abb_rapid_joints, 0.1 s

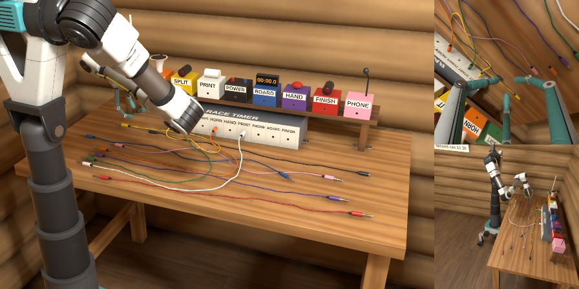R joints 34 20 -73 123 17 -105 -31, 462 31 147, 40 2 -92, -31 94 -12, 39, tips 0 -26 200, 23 13 199, -23 13 200. Torso joints 524. Base. Camera -827 -946 856, 79 40 -47, 45 -90 -1
MoveAbsJ [34.2,20.0,-72.5,123.0,17.0,-105.2,-31.2], vmax, fine, tool0;
g_MoveTo 39.3;
Set_thumb [0.0,-26.1,199.8];
Set_index [22.7,12.9,199.5];
Set_middle [-22.5,12.9,199.6];
Set_torso [524.2];
Set_base [0.0,0.0,0.0];

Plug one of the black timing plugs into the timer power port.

MoveAbsJ [34.1,20.4,-72.3,123.3,17.1,-104.9,-31.3], vmax, fine, tool0;
g_MoveTo 39.4;
Set_thumb [0.0,-26.8,199.6];
Set_index [22.6,13.0,200.0];
Set_middle [-22.9,13.0,199.7];
Set_base [-2.8,16.1,0.0];
